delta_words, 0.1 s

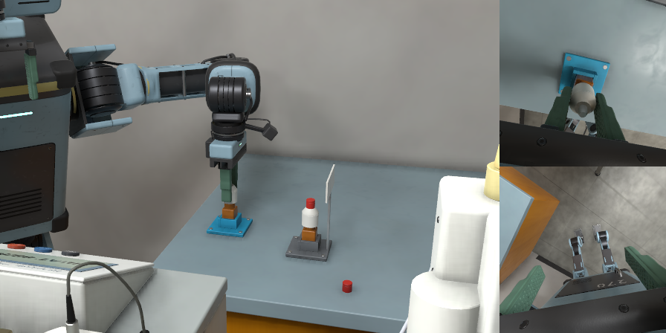R -415 225 969, 0 100 0, -84 0 -54, 110. L -45 480 1176, 0 100 0, -25 0 -97, 31. Base. Camera 561, 0 34 94, 100 1 0

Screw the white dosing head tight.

R right 0 L down 1 near 1 cw 27 close 5
